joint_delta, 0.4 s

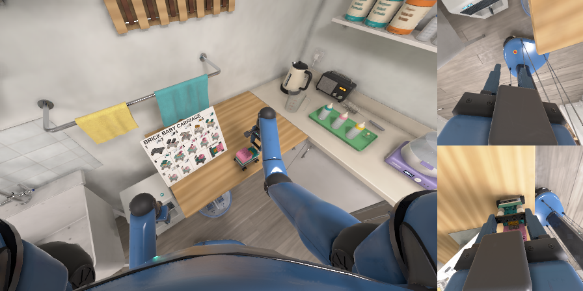R joints 4 33 73 0 -106 55, 621 -250 130, 1 0 -100, -86 -51 0, 63. L joints 6 -26 135 0 -109 -6, 264 234 91, 0 0 -100, 0 -100 0, 40. Torso joints 831. Base. Head -3 54. Camera 103 -4 840, 59 -3 -80, -5 -100 0

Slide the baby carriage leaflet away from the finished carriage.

R502503484504508499490 L498502499500498501500 B500500500
